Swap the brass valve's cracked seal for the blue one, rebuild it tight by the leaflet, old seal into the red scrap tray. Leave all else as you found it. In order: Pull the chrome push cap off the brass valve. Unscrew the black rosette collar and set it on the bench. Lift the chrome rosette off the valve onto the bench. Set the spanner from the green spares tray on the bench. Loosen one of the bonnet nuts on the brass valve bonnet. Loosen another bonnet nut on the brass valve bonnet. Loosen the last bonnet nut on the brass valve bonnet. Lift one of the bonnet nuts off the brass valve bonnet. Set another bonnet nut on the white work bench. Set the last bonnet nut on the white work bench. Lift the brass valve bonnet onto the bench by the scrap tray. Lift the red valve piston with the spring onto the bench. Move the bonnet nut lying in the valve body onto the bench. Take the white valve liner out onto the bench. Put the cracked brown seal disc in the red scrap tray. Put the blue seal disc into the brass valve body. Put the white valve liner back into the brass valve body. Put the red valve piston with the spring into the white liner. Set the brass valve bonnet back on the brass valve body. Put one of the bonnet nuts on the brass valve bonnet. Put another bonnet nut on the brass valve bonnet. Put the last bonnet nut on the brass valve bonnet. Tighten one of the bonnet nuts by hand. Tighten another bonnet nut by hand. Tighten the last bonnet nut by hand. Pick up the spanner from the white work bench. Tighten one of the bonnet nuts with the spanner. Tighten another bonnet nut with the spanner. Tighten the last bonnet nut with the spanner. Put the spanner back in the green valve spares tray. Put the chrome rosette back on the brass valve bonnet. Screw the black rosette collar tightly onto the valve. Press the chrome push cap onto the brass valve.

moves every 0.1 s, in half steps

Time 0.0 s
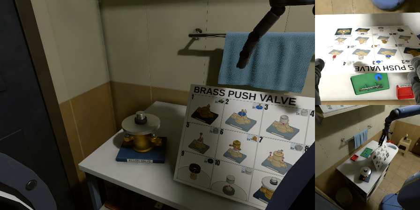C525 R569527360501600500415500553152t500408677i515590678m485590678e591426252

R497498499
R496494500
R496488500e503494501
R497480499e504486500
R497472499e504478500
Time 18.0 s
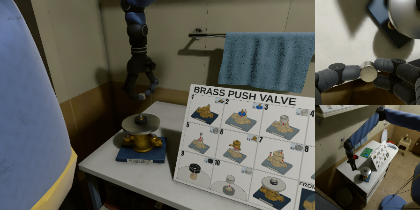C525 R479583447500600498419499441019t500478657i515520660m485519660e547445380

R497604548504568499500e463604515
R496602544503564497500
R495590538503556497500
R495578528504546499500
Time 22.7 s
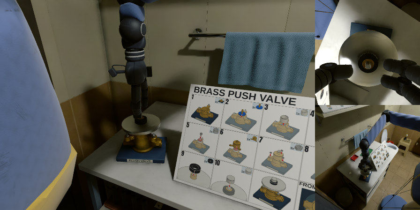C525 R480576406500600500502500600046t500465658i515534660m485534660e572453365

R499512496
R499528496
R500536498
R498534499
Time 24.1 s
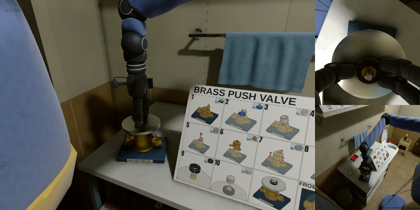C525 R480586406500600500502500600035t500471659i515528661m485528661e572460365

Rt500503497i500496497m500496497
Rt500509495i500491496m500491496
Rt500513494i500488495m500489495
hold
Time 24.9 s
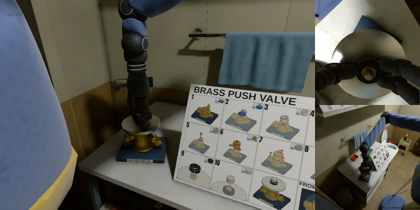C525 R480586406500600501456500590033t500472658i515527660m485527660e571457366

R500496498500404500500
R500496500500404500500
R500496500498404500500e490472509
R500496500498404500500
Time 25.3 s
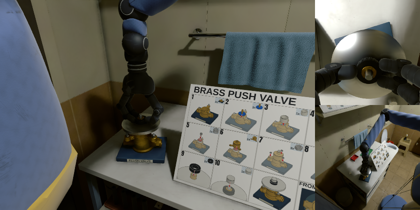C525 R480586406500600500407500537033t500472658i515527660m485527660e569450368

R498496500500404500500e484466510
R498496500500406500500
R498496500500406500500
R498496500500404500500e485470508
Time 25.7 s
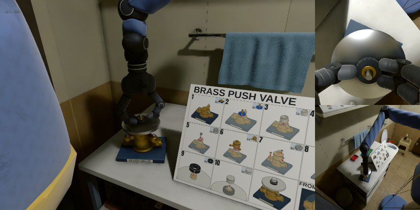C525 R480586407500600500406500466033t500472658i515527660m485527660e565443370

R498496500500402500500e476460512
R498496500500400500500
R498496500500400500500
R498496499502402500500e476466510
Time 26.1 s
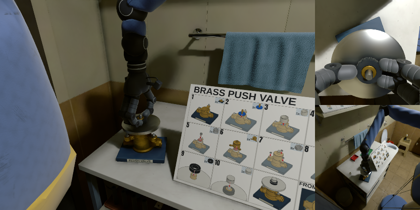C525 R480586407500600500455500411032t500472658i515527660m485526660e560435373

R498496499502402500500
R498496500500400500500
R498496500500400500500e471464509
R498496499500400500500
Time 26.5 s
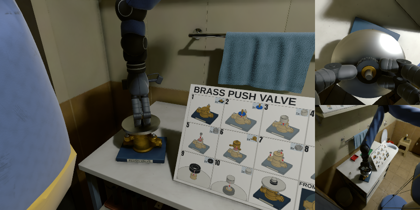C525 R479586407500600500529500404032t500472658i515527660m485526660e554427375

R498494499500400500500e466466511
R498494499500402500500
R498494499500402500500e465464509
R498494499500400502500
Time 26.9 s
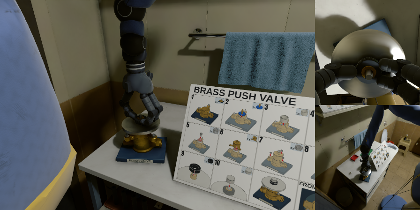C525 R479586406500600500587500450032t500472658i515527660m485526660e546419377

R498494499500400502500e463466507
R500494498502400500500
R500494498502400500500
R500494498500402500500e458470506
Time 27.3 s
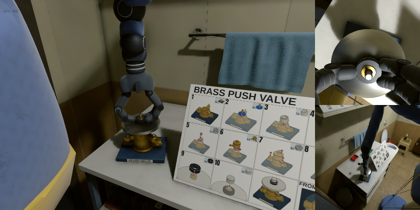C525 R479586406500600500597500524032t500471658i515527660m485526660e537411379

R500494498500402500500
R500494498500404500500
R500494500500426500500t500506498i500494498m500494498
R500494500500466502500t500499500i500499500m500499500
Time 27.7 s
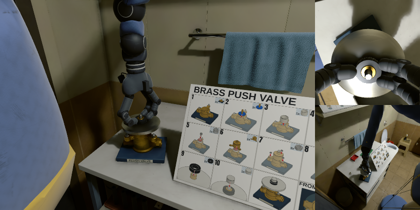C525 R479586406501600500566499575033t500471658i515527661m485526661e529405380

R498494500500492502500t500499500i500501500m500502500
R498496499500500500500t500498500i500503500m500503500
Rt500497500i500504500m500504500
Rt500495500i500505499m500506499
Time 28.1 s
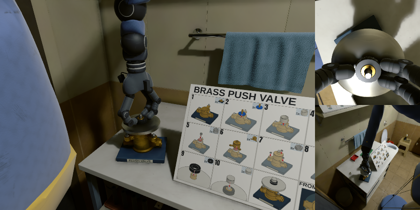C525 R480586406500600500565500576040t500467659i515530661m485529661e529404380

hold
Rt500499500
Rm500501500
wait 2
R498498500500542500500
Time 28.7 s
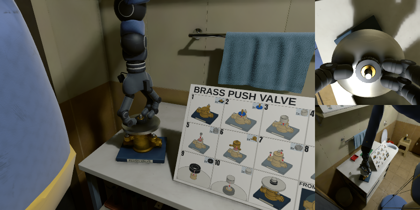C525 R479586406500600500566500576045t500465659i515533660m485533660e529404380

R496498501500584500500
R498498500500598500500
R498498500500600498500
R496498501500600498500e540538494
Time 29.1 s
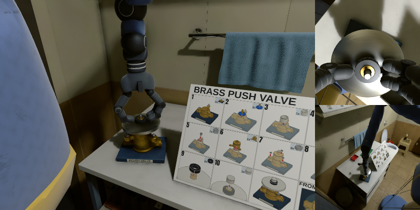C525 R480586406500600500599500516045t500465659i515533660m485533660e539412378

R496498501500600498500
R496498499500598498500
R498498500502598500500e537538493
R498500499502600500500
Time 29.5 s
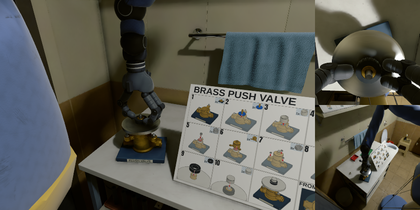C525 R479585407500600500583500444045t500465659i515533660m485533660e548419376

R498498500500600498500
R500500498500598498500e531540492
R500498500500598500500
R498498499500600500500e529542491
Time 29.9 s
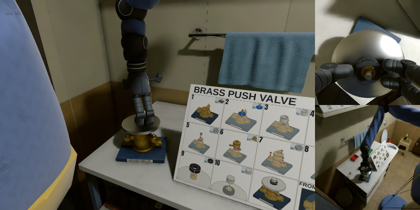C525 R480585407500600500521500402045t500465659i515533660m485533660e556428374

R500498500500600498500
R500500498500598498500e523538492
R500500498500598498500
R498498499501600498500
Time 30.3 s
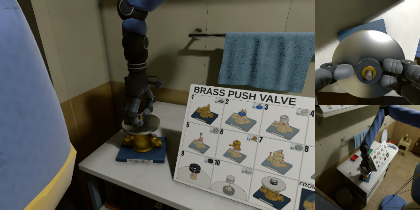C525 R480585407500600500448500414045t500465659i515533660m485533660e561436372

R497498497501600498500e520538491
R499498496500598500500
R499498496500596500500e518534489
R497500497500596498500
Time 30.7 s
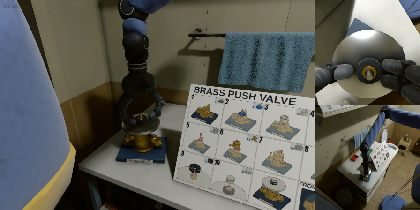C525 R481586406500600500404500473045t500465659i515533660m485533660e566443370

R497498497500596498500
R497498497500594500500e518534489
R495498497502594500500
R495498497500594498500
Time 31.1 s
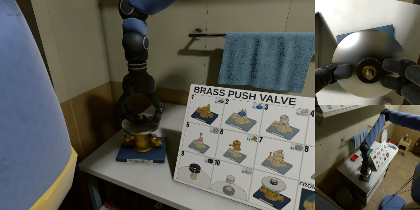C525 R480586406500600500410500544045t500465659i515533660m485533660e569451368

R495498497500594498500e512534491
R495498497500594500500e510526491
R495498497500594500500
R496498499501596498500
